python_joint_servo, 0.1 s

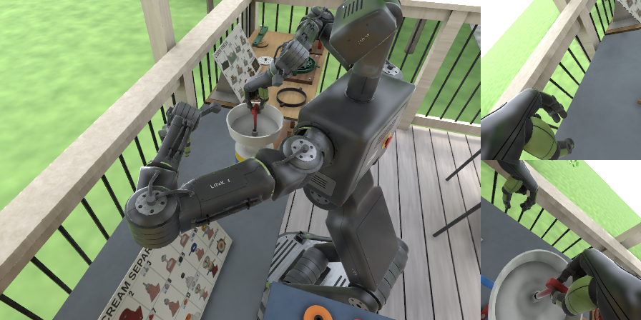R joints 102 23 -80 134 71 -92 89, 334 6 373, 0 0 -100, 93 37 0, 1, tips 16 35 124, 17 57 125, 6 45 63, -10 43 56, -22 42 51. L joints 107 75 -104 130 67 -64 52, 423 257 311, -1 0 -100, -98 18 1, 33, tips 15 -22 124, 23 -70 125, 6 -71 125, -10 -40 66, -21 -39 60. Torso joints 446. Base. Camera -175 636 964, 47 -51 -72, -74 -67 -1
right.servo_j([1.783, 0.404, -1.405, 2.333, 1.240, -1.607, 1.548])
right.gripper.move(0.001)
right.move_thumb(0.016, 0.035, 0.124)
right.move_index(0.017, 0.057, 0.125)
right.move_middle(0.006, 0.045, 0.063)
right.move_ring(-0.010, 0.043, 0.056)
right.move_little(-0.022, 0.042, 0.051)
left.servo_j([1.867, 1.301, -1.809, 2.277, 1.177, -1.120, 0.899])
left.gripper.move(0.033)
left.move_thumb(0.015, -0.022, 0.124)
left.move_index(0.023, -0.070, 0.125)
left.move_middle(0.006, -0.071, 0.125)
left.move_ring(-0.010, -0.040, 0.066)
left.move_little(-0.021, -0.039, 0.060)
torso.move(0.446)
base.move(0.000, 0.000, 0.000)

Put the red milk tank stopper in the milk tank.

right.servo_j([1.778, 0.401, -1.410, 2.336, 1.231, -1.606, 1.553])
right.gripper.move(0.000)
right.move_thumb(0.018, 0.050, 0.119)
right.move_index(0.019, 0.042, 0.120)
right.move_middle(0.006, 0.044, 0.064)
left.gripper.move(0.034)
left.move_middle(0.006, -0.072, 0.125)
left.move_ring(-0.010, -0.040, 0.065)
